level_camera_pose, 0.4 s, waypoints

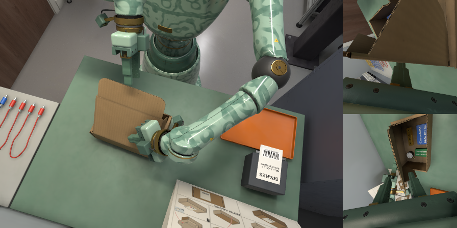R -75 541 302, 0 79 -61, 28 59 76, 40. L -80 685 169, -67 70 24, 37 60 -71, 0. Base. Camera 1591, 5 94 34, 100 -6 0
R481635326500579439528559576040 L480671292433570524537560429000 B500500500

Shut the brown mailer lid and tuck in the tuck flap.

R481641321500579438528559576030
